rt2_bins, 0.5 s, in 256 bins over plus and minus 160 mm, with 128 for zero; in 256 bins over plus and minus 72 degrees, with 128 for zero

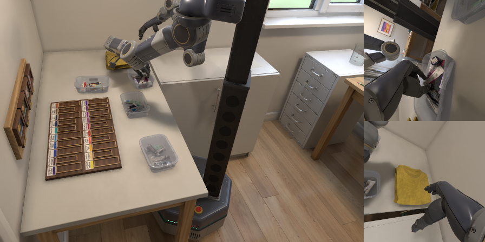R 402 -340 153, 0 0 -100, 100 0 0, 96, tips 15 -12 123, 21 106 124, 4 106 125, -13 107 122, -28 104 102. L 368 -140 30, -17 -40 -90, 99 -9 -14, 6, tips 15 -35 125, 15 -67 126, 6 -43 74, -10 -40 66, -21 -39 60. Base. Camera -73 1126 804, 13 -77 -63, -97 -23 9

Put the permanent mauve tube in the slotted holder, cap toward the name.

0 128 128 128 128 128 128 0 128 128 128 128 128 128 128 128 128 128 128 128 128 128 128 128 128 128 128 128 128 254 128 121 127 129 135 127 128 128 124 128 128 124 129 127 125 128 128 128
